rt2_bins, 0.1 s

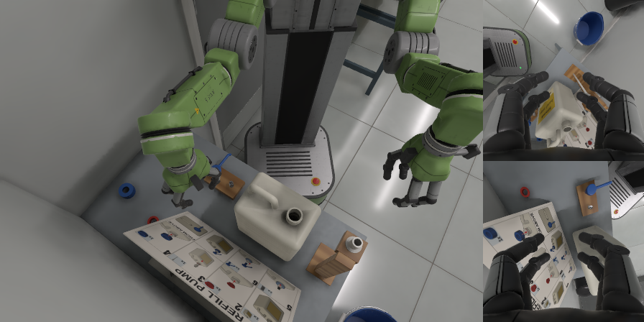R 446 -327 1008, 0 1 -100, -61 79 1, 52, tips 18 -37 147, 18 32 147, -18 32 147, -18 -32 147. L 464 130 1031, 17 -5 -98, 98 4 17, 52, tips 18 37 147, 18 -31 147, -18 -31 147, -18 31 147. Base. Camera 689 -198 1657, -43 -3 -90, 1 100 -4

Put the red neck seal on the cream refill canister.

0 122 112 121 128 128 140 193 128 138 126 128 115 124 128 115 124 128 141 124 134 126 130 121 127 152 173 128 132 127 128 132 126 128 132 126 128 124 126 128 128 128
